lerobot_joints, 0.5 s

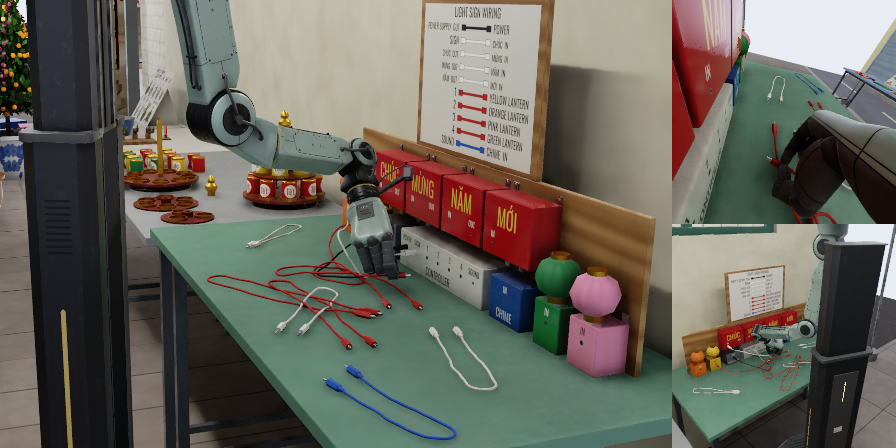R joints -40 4 74 -37 -96 145, 455 116 26, 32 -4 -95, -12 -99 0, 0, tips 23 43 129, 25 65 131, 8 54 76, -14 51 67. Torso joints 834. Base. Camera 313 -1598 546, 1 97 -23, 100 -1 2
{"j1.pos": -39.9, "j2.pos": 3.6, "j3.pos": 74.4, "j4.pos": -37.1, "j5.pos": -95.8, "j6.pos": 144.8, "grip.pos": 0, "thumb_x.pos": 22.5, "thumb_y.pos": 43.3, "thumb_z.pos": 128.8, "index_x.pos": 24.7, "index_y.pos": 65.0, "index_z.pos": 131.5, "middle_x.pos": 8.5, "middle_y.pos": 54.3, "middle_z.pos": 75.7, "ring_x.pos": -13.9, "ring_y.pos": 51.3, "ring_z.pos": 67.1, "t1.pos": 834.0, "forward.pos": 0.0, "left.pos": 0.0, "turn_left.pos": 0.0}

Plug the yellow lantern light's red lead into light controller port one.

{"j1.pos": -36.4, "j2.pos": -1.1, "j3.pos": 90.8, "j4.pos": -30.4, "j5.pos": -92.3, "j6.pos": 127.1, "grip.pos": 0, "thumb_x.pos": 25.3, "thumb_y.pos": 64.9, "thumb_z.pos": 115.8, "index_x.pos": 30.1, "index_y.pos": 44.1, "index_z.pos": 116.4, "middle_x.pos": 8.5, "middle_y.pos": 53.5, "middle_z.pos": 76.2, "ring_x.pos": -13.9, "ring_y.pos": 51.4, "ring_z.pos": 66.9, "t1.pos": 833.9, "forward.pos": 0.0, "left.pos": 0.0, "turn_left.pos": 0.0}
